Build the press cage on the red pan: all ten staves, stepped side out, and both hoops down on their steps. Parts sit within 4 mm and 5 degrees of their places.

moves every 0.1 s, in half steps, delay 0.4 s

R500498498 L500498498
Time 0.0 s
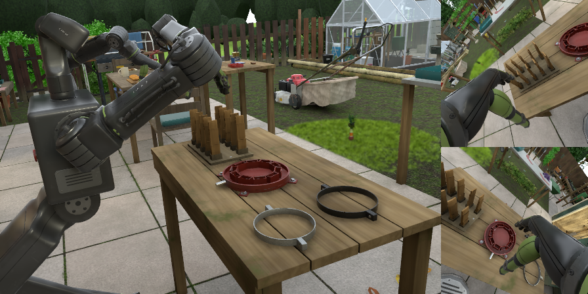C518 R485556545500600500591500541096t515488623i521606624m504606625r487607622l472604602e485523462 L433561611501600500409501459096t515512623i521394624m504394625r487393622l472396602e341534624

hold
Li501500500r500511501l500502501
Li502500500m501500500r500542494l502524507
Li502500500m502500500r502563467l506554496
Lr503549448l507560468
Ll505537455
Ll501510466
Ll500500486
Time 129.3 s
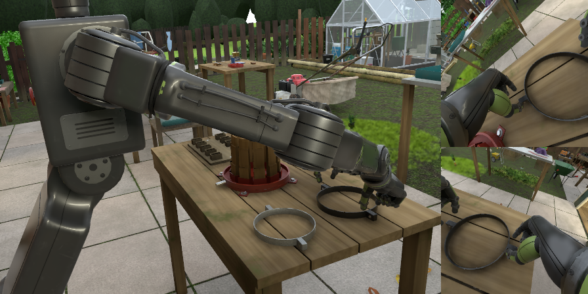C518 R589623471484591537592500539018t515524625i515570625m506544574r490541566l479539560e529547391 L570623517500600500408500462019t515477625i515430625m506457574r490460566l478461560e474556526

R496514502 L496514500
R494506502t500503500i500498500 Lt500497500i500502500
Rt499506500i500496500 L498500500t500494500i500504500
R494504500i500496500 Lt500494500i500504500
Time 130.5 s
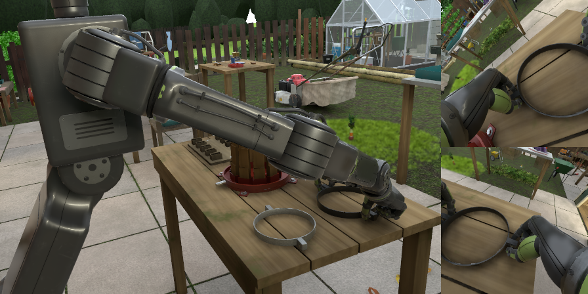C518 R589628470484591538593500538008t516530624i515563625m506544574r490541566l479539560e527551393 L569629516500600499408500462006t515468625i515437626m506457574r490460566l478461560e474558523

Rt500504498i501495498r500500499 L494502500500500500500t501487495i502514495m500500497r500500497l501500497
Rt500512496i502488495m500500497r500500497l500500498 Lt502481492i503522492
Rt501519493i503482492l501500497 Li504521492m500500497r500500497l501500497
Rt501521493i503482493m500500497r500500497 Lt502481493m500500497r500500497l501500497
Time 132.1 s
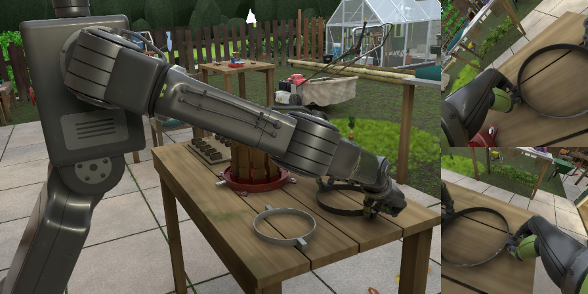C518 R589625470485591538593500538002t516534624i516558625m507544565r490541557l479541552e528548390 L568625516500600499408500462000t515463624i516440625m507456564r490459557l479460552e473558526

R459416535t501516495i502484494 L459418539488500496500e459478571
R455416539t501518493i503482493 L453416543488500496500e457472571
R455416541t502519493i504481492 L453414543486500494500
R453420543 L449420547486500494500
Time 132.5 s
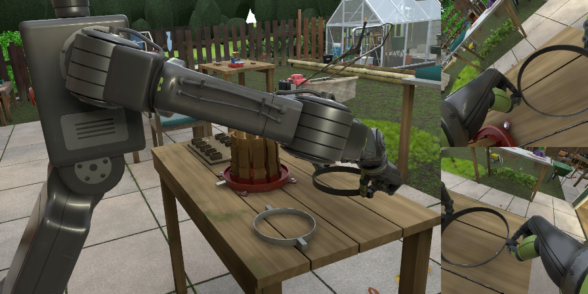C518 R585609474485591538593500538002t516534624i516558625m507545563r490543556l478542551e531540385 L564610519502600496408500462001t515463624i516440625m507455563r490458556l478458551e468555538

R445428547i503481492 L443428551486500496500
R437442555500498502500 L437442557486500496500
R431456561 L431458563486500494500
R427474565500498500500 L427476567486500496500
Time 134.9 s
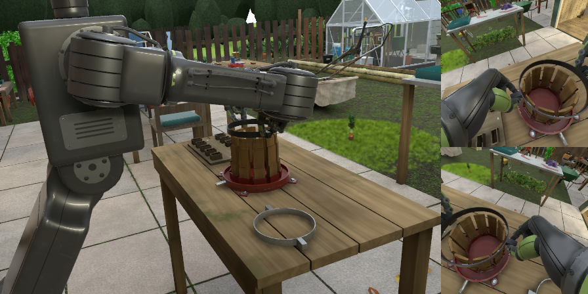C518 R530586525484591537592500539002t517535624i518558625m507545563r490543556l478542551e528536421 L509587571516591462408500460001t515463624i516440625m507455563r490458556l478458550e403535572

R498498498502502498500 L504494500502502498500
R498500500504504498500 L506496502504504498500
R498514500 L504510500502504498500
R500528498 L502526498
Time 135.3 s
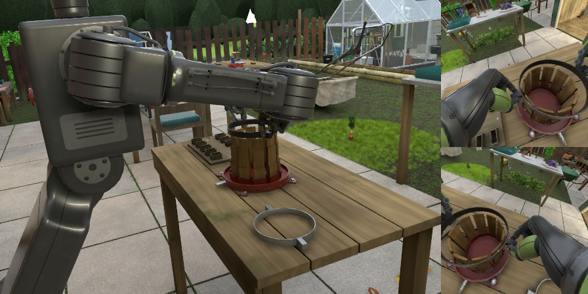C518 R530586524484591537592500539002t517535624i518558625m507545563r490543556l478542551e528536421 L509587570516591462408500460001t515463624i516440625m507455563r490458556l478458550e403536572

R500532498 L500532496
R498528498 L500528496
R498514498 L498516496
R498502498
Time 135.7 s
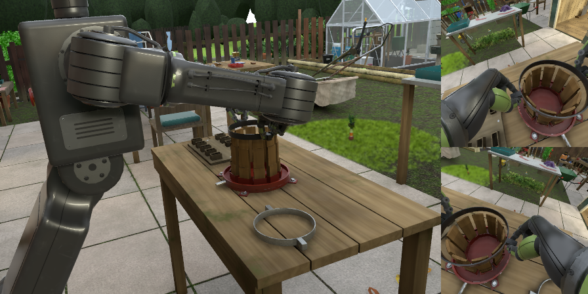C518 R530590525485591539593499537002t517535624i518558625m507545563r490543556l478542551e527538421 L510590571517591463407502462001t515463624i516440625m507455563r490458556l478458550e404537571

hold
hold
hold
R498498498
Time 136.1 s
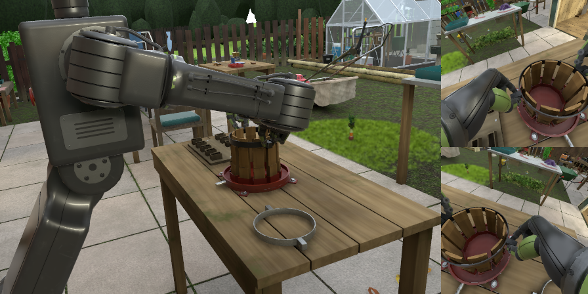C518 R530594525486591539593499537002t517535624i518558625m507545563r490543556l478542551e526541421 L510595571517591463407502462001t515463624i516440625m507455563r490458556l478458550e405539571

R496500496 L498498496
R496504496t503519493 L498502496
R498506498 L498506496
R500508498 L500508496
R500508498 L500508496
R498508498 L500508496
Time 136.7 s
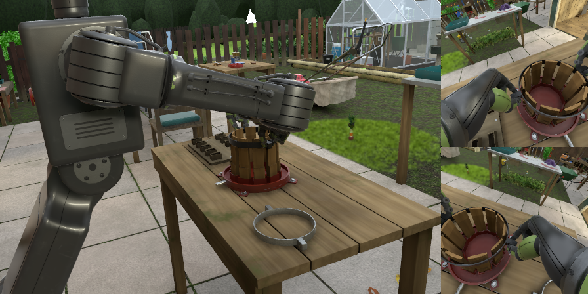C518 R530594525485591539593499537002t517535624i518558625m507545563r490543556l478542551e526541421 L510595571517591463407502462001t515463624i516440625m507455563r490458556l478458550e405539571

R498506498 L500508496
R498506498 L498508496
R498508498 L498506496
R498510498 L500506498
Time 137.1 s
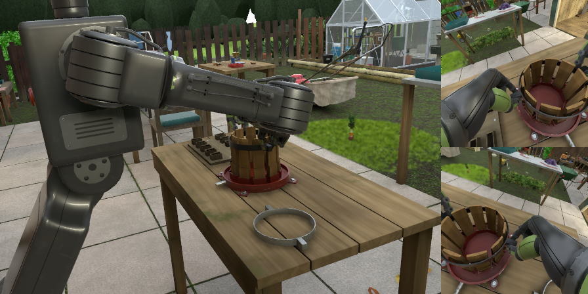C518 R530597525485591539593499537002t518535624i518558625m507545563r490543556l478542551e526543421 L510597571517591463407502462001t515463624i516440625m507455563r490458556l478458550e405540570

R498508498 L500508498
R498508498 L498508496
R500508498 L498508496
R500508498 L498508496
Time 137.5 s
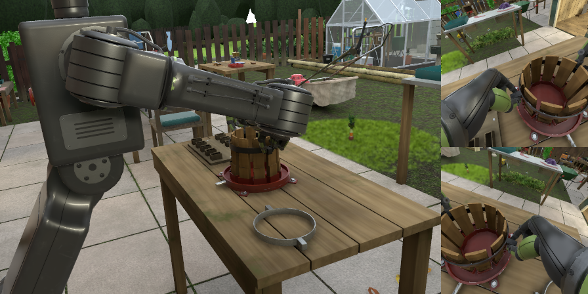C518 R530600525486591539593499537002t518535624i518558625m507545563r490543556l478542551e525544421 L510600571517591463407502462001t515463624i516440625m507455563r490458556l478458550e406541570

R498508498 L500506496
R498508498 L500506496
R498508498 L500508496
R498508496 L500508496
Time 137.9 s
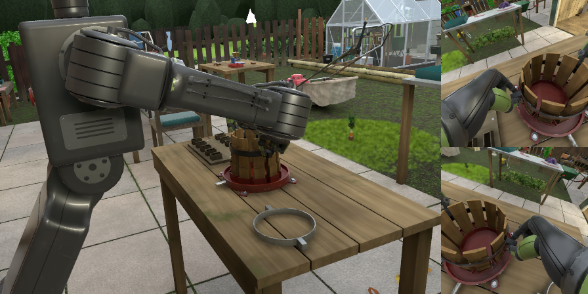C518 R530602525485591539593499537002t518535624i518558625m507545563r490543556l478542551e524545421 L510602571517591463407502462001t515463624i516440625m507455563r490458556l478458550e406543570

R498508498 L500508496
R500508498 L498506496
R498506498 L498506496
R498506498 L498508496e506500500
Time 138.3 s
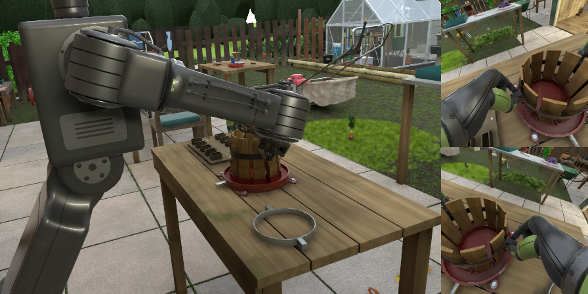C518 R530604525485591539593499537002t518535624i518558625m507545563r490543556l478542551e524546421 L510605571517591463407502462001t515463624i516440625m507455563r490458556l478458550e406543569

R500508498 L500508496
R498508498 L500506498t504481493r500499500
R498508498 L500508496
R498508498 L500506496
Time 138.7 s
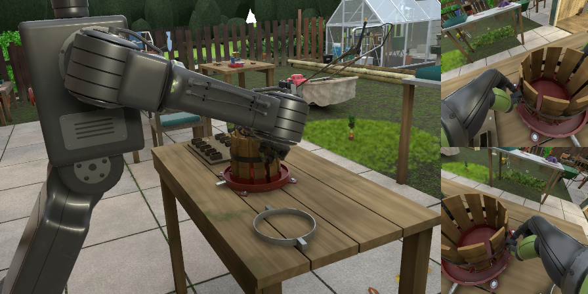C518 R530607525486591539593499537002t518535624i518558625m507545563r490543556l478542551e523548422 L510607571516591463407502462001t515463624i516440625m507455563r490458556l478458550e407544569

R498508498 L498506496
R498508498 L498508496
R498508498 L500508496
hold
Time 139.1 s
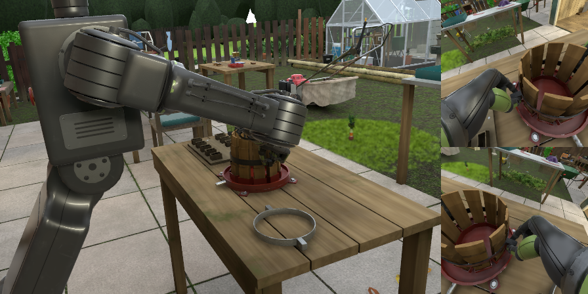C518 R530609525485591539593499537002t518535624i518558625m507545563r490543556l478542551e523548422 L510610571517591463407502462001t515463624i516440625m507455563r490457556l478458550e407545569

R498496498 L498496496
hold
hold
hold
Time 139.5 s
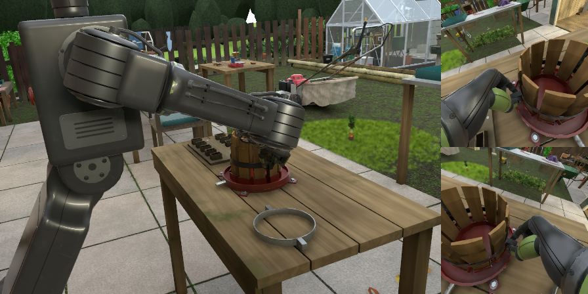C518 R530611525486591539593499537002t518535624i518558625m507545563r490543556l478542551e522550422 L510612571517591463407502462001t515463624i516440625m507455563r490457556l478458550e408546569

hold
Rt504519493
Rt502512496i500489496 L500498496t502489496i502512496
Rt500502499i500498499 Lt500498499i500502499
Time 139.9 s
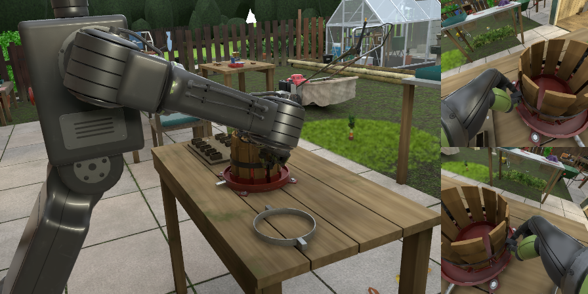C518 R530611525485591539593499537002t518535624i517558625m507545563r490543556l478542551e522549422 L510612571517591463407502462001t515463624i516440625m507455563r490457556l478458550e408546569

R500498498t500498500i500502500 Lt500502500i500498500
R500498498t501496500i501503500 Lt500503500i499496500
Rt500493500i500508500m500499502r500499501l500499501 Lt500509500i499493500m500500502r500501501l500501501
Rt499490500i499511500m500499505r500499502l500500503 Lt501512500i500490500m500499504r500500503l501503503
Rt498493500i498508500m500498507r500498506l500499504 Lt500509500i500494500m500500505r500501504l500501504
Rm500499507r500499504l501497504 Lm500502507r500503504l500501503
Rm500500506r500499506l501498505 Lm500502507r500503504l501501505
Rt499500500i499500500r500499505 Lm500501504r500502504l501501504
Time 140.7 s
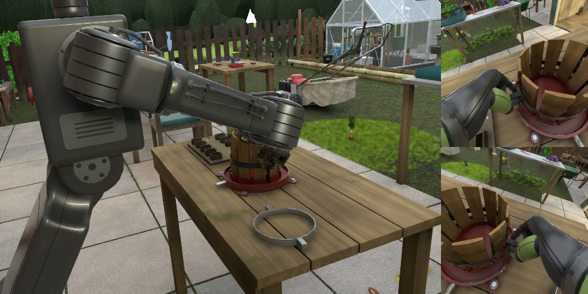C518 R530611525485591539593499538011t518528624i517565625m507544564r490543556l478542552e522549422 L510612571517591463407502462011t515470624i515434625m507455564r490458557l478459551e408546569

R500494494r500499503 L496490500m499500502r500500502l501500504
R504484488r500500502l500500501 L494474510r500500502l500500502
R506474484m499500501l500500501 L492462518
R506470482 L490458520r500500502
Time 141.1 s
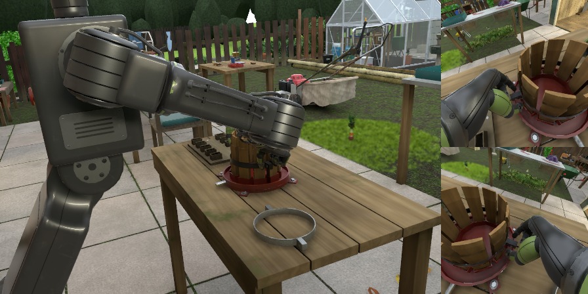C518 R530611525485591539593499538019t516523624i516570625m507543573r490541563l479539557e522549422 L510612571517591463407502462019t515477624i515429625m507457573r490461562l479461557e408546569

R506472482 L490460516r500499501
R506474482 L494460508r500499501
R506478480 L498452500
R508488478 L498426498
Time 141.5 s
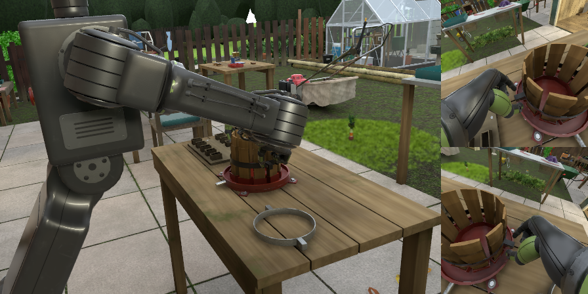C518 R531608523486591539593499537019t515523624i515571625m506543574r490540566l478539559e524547419 L509606574517591463407502462019t515477624i515429625m506457573r490461565l479461559e406543570

R510496472502502500500 L500410486
R513500462 L505414458
R517504452504502502500 L511436428500502500500
R523506442 L516468406
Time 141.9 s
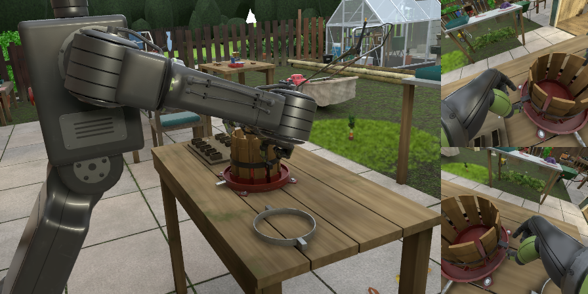C518 R533603519486591539593499537019t515523624i515571625m506543574r490540566l478539559e527545415 L508597576517591463407502462019t515477624i515429625m506457574r490460566l479461559e404538571

R525504436504500502500 L518492394500502502500
R525504434504502502500 L518498392500504502500
R523506432504502502500 L518498392
R521506430504502502500 L518498392500502500500e544528493
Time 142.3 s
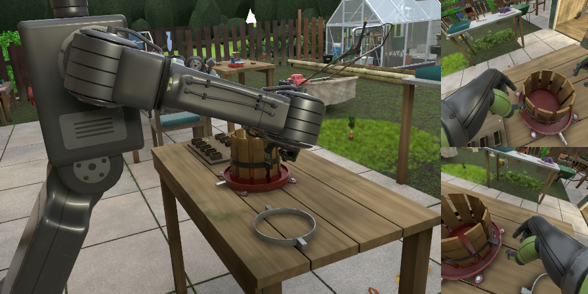C518 R536604510486590541593499536019t515523624i515571625m506543574r490540566l478539559e529545405 L510581565517591463407502463019t515477624i515429625m506457574r490460566l479461559e404535572

R517506428504502502500 L516496392500502500500
R513504426504502502500 L516496390500504500500
R509504426504502502500 L518500390
R505506426506502502500 L518498392500502500500
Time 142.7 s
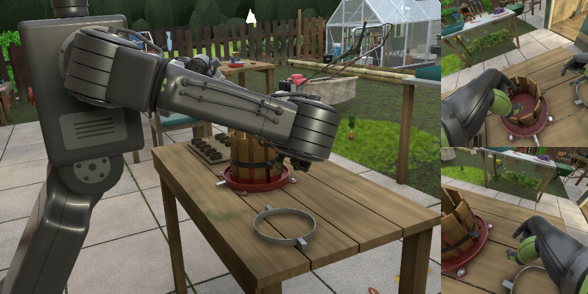C518 R542605496485589544594499535019t515523624i515571625m506543574r490540566l478539559e529545389 L515581541515592463406501465019t515477624i515429625m506457574r490460566l479461559e412540571

R499506426 L518498392500502500500
R493506426504500502500 L518498390500504500500
R487506426504502502500 L518508398
R485506428504502502500 L513534420e551536457
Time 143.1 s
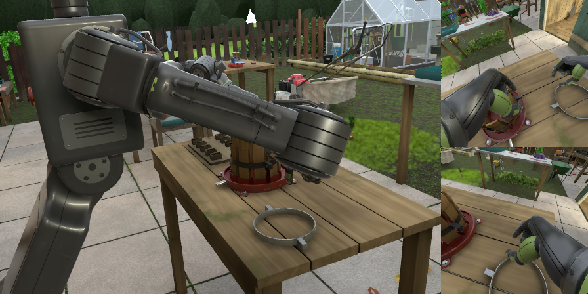C518 R545607480485587547594499533019t515523624i515571625m506543574r490540566l478539559e527545373 L519581518514592462406501467019t515477624i515429625m506457574r490460566l479461559e425550566

R483506428504502504500e457506431 L507558444e523534466
R483508430504502502500e443520429 L504574474
R483514436504502502500e441524439 L500584494
R485526452e445532457 L496588502
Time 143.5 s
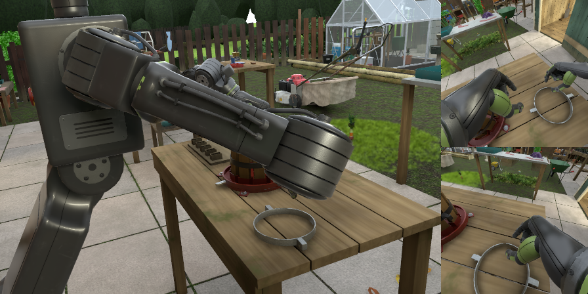C518 R543608464484585550595499532019t515523624i515571625m506543574r490540566l478539559e521543358 L523582495513592462405500469019t515477624i515429625m506457574r490460566l479461559e440559556

R489536466504500500500e450540475 L498588502
R494538476e458538485 L500586502
R496536482e468532493 L500578502
R496528492e478526500 L498556502
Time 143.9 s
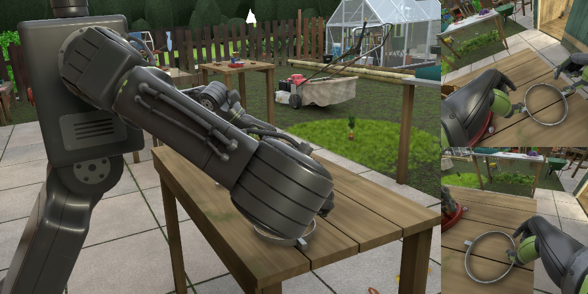C518 R540611449483584552595500531019t515523624i515571625m506543574r490540566l478539559e508549344 L524600489513592462405500469019t515477624i515429625m506457574r490460566l479461559e437566552

R498518500500502500500e488520506 L496532500498500500500
R498508502e496510504 L498512500
Re500502502 L498502502500500500500
hold
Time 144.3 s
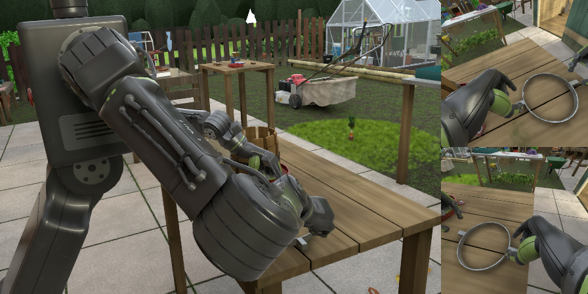C518 R539620444483583554595499531019t515523624i515571625m506543574r490540566l478539559e500556342 L524618489512592462405500469019t515477624i515429625m506457574r490460566l479461559e434571548

hold
L498498500
hold
R496498502 L498498502
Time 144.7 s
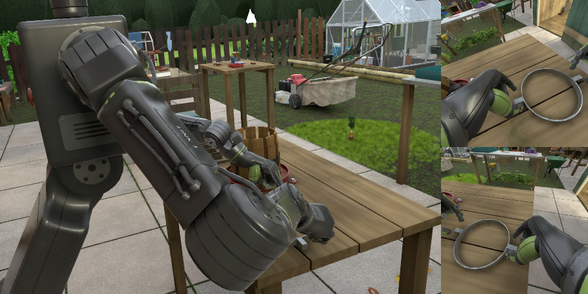C518 R539622444484583554595499530019t515523624i515571625m506543574r490540566l478539559e500557343 L524621489512591461405500469019t515477624i515429625m506457574r490460566l479461559e434572548

R496498504 L498498504
hold
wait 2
R498500500 L496502500
R498510498 L494512498
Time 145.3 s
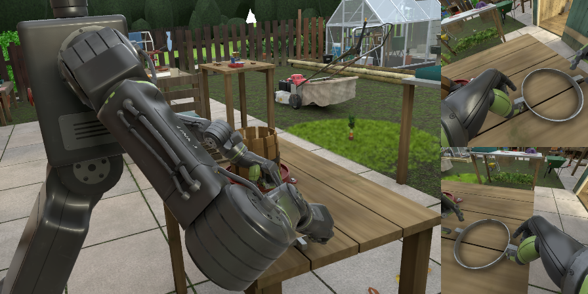C518 R539622444484583554595499530019t515523624i515571625m506543574r490540566l478539559e500557343 L524621490512591461405500469019t515477624i515429625m506457574r490460566l479461559e434572548

R498520496 L492522496
R498524494500500502500 L492524496
R500522496 L494524498500502498500
R498522500 L496522498
R496518502 L498518498500500500500
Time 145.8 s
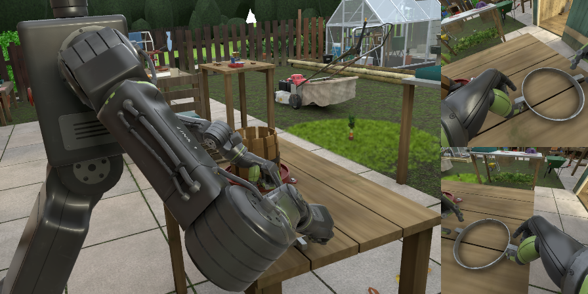C518 R539623444484583554595499530019t515523624i515571625m506543574r490540566l478539559e499559343 L524623490512591461405500469019t515477624i515429625m506457574r490460566l479461559e433573547

R498510502 L498510498
R496506500t499505500i500495500 L498502498t500495500i500505500
Rt499504500
R498504500t499505500 Li500505500
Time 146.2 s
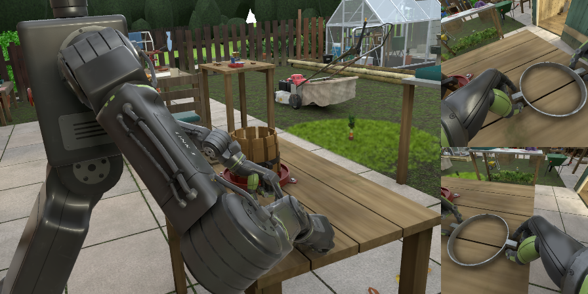C518 R539629444483582554595500530019t515523624i515570625m506543574r490540566l478539559e497562344 L523629489512591461405500470019t515477624i515429625m506457574r490460566l479461559e432574545

Rt499505500i500494500 Lt500495500i500505500
Ri500494500 Li500505500
Rt499505500i500493500 Lt499495500i500506500
Rt499504500i500492499 Lt499494500i500506500
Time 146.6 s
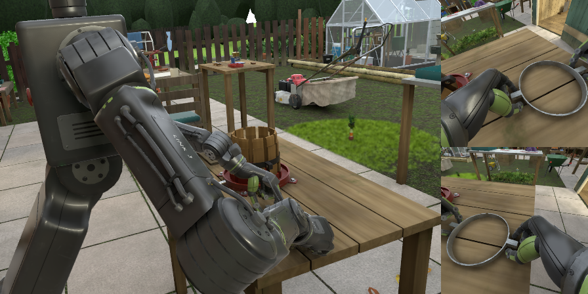C518 R539629444483582554595500530015t516526624i515568626m506543574r490540566l478539559e497562345 L523629489512591461405500470015t515475624i515433626m506457573r490460566l479461559e432575545

R494504498t499505500i500492499 Lt499494500i500501500
Rt499505500i501493500 Lt499494499i500499499
Rt499501500i500498500 Lt499493499m500500501
Rt499507498i501492497m500500499r500500499 Lt499493500
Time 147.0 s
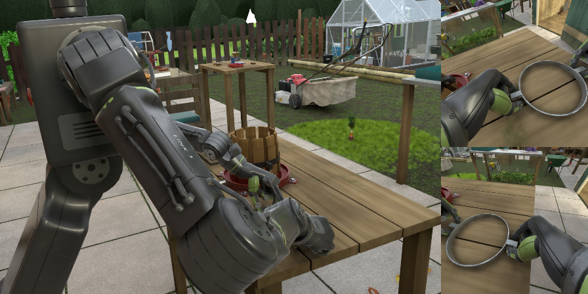C518 R539629444483582554595499530008t516531625i516564626m506543574r490540566l478539559e497562345 L523629489512591461405500470009t516471625i515438626m506457574r490460566l479461559e432575545

Rt500514495i502485494m501500497r500500497l501500497
Rt501520492i504480491 Lt500494498i501505499m500500499
Rm500500497r500500497 Lt500487494i502513496m500500497r500500497l500499498
Rt500521493i502480492m500500497r500500497l501500498 L500502502t501481491i503519493l501500497
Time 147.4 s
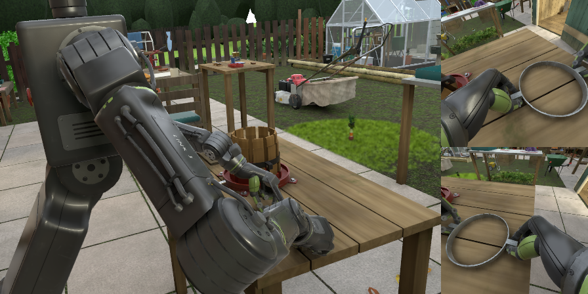C518 R539629444483582554595500530003t516533625i516559626m506543574r490540566l478539559e497562344 L523629489512591461405500470004t516466625i516438625m506457574r490460566l479461559e432575545

Rm500500497l500500498 Lm500500497r500500497l501499497
Rt499520493m500500497r500500497l500500498 Lt501481493m500500497r500500497l501499498
Rm500500497l500500498 Lt500483494i502515495m500500497r500500497l500500498
Rm500500497r500501497l500501498 Li502516494m500500497r500500497l500500498
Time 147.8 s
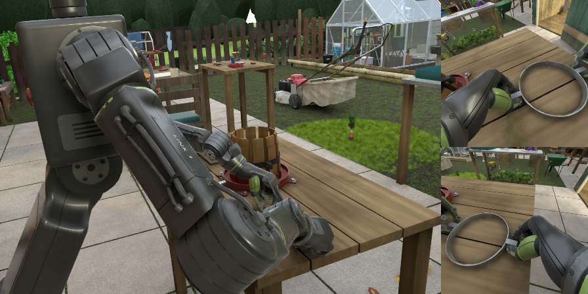C518 R538629443483583554595500530001t519534624i520557626m506544571r490540562l479539557e497562344 L523629489512591461405500470001t516464624i516440625m506457573r490460564l478461558e432575545

Lt501481493i503517494m500500497r500500497l500500498
Rm500500497l500501498 Lm500500497l500499498
R498498498r499501498e494504500 L498494502m500500497r500499498l500499498
R498484498e492502496 L498482500
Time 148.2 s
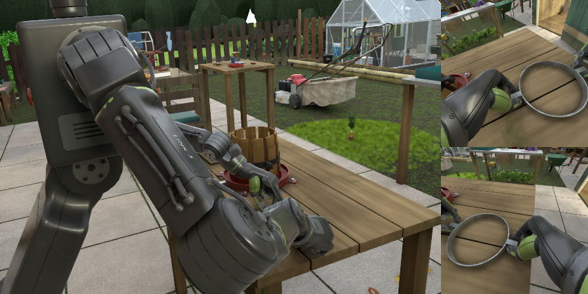C518 R538629444483582554595500530001t517534625i516557626m507544567r490540559l479540554e497562344 L523629489512591461405500470001t517464624i516441625m506456569r490460561l479460555e432575545

R498464500t501521492m500501499r499501499l500501499e494498492 L498462502i503517493m500500497r499499498l500499498
R498446502t501519493i503482492r500502499e496492488 L496446504t500483494i502516494m500499498
R498436508498498498500t500513496i502488496m500501499e504488492 L494434510t500485495i502514495m500499498r500499499
R496428522t500510497i502490497 L494428522t500488496i502510496r500498499
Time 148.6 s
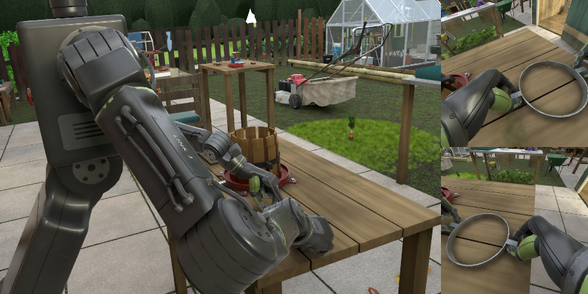C518 R538629444483583554595500530001t516534624i516557626m507544564r490542557l478541552e496562344 L523629489512591461405500470001t517464624i516441625m506456566r490459558l479459552e432574545

R497424538496498498500t500513496i502488496 L493426538500498500500t500486495i502512495
R495418552496498498500t501515495i503485494 L489420552t500484494i502515494
R493416560494496498500t501517494i503483493 L487416558500498500500t500482493i502517494
R491416562494496498500t501519493i503481492 L487416560500496500500t500481493i503517494
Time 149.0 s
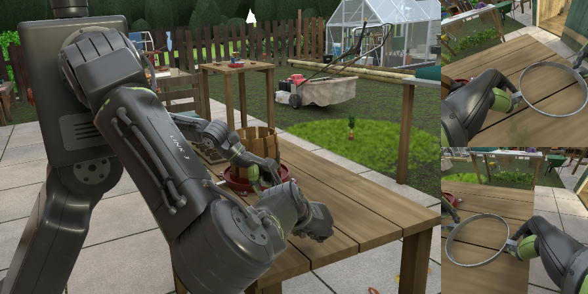C518 R538617445483583553595500531002t516534624i516558626m507545563r490543556l478542551e497560343 L522617490512591461405500470002t517464624i516441625m506455563r490458556l478458551e432570550

R491418564494496498500t501521492i503480491 L485420564t501483494i503516494e479440544
R491424570494496498500e553500577 L485426570500498500500t500485495i502514495e473436544
R489434580496496498500i499480491e553498589 L485436576500498500500i502515495
R485450590496496498500i492480491e548502601 L485448582498498500500t502482493i503516494
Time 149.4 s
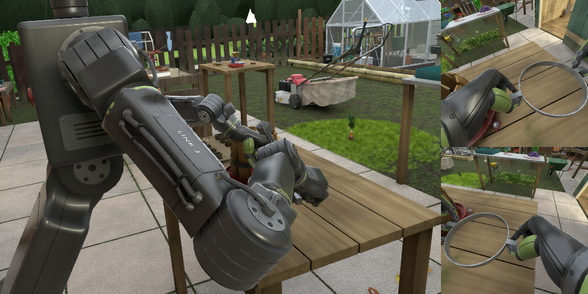C518 R538602455483585550595500532002t517534624i517557626m507545563r490543556l478542551e503561349 L521602500513591462405500468001t516464624i516440625m506455563r490457556l478458551e430563557

R486466596496496498500e536506609 L485464588498498500500t502480492
R488482598496496498500t502522492e524508612 L484482594500498500500i503516493
R486492600496496498500t504522492 L484492596500498500500
R486498600496496496500 L484500596500498500500
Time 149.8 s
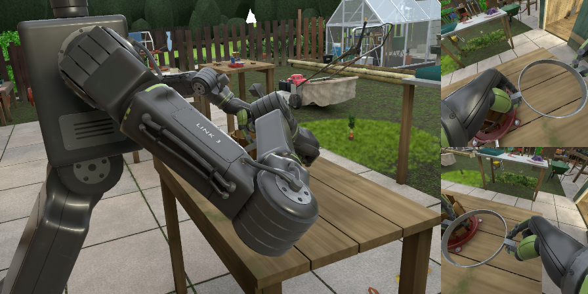C518 R536585473483587546594500534002t518533625i526556626m507545562r490543556l478542551e516562371 L518585518514592462406501466002t515465624i516441625m506455563r490457556l478458551e420546568

R486500598 L484500594500498500500
R486502598498498498500t505522492 L486500594500498500500
R486502596496496498500e510458596 L485500590500498500500
R487502592496496498500e517436586 L485502584500498500500
